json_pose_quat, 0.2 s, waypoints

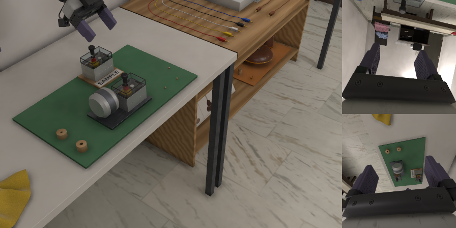R 609 1 370, 0 0 -100, 0 -100 0, 94. L 274 5 243, 0 78 -63, -100 0 0, 70. Camera 950 783 833, -58 -46 -67, -61 79 -1
{"right": {"position": [0.609, 0.001, 0.370], "rotation": [0.000, -1.000, 0.000, 0.000], "gripper": 0.094}, "left": {"position": [0.274, 0.005, 0.243], "rotation": [0.306, -0.637, 0.638, 0.305], "gripper": 0.070}}

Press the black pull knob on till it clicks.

{"done": true}
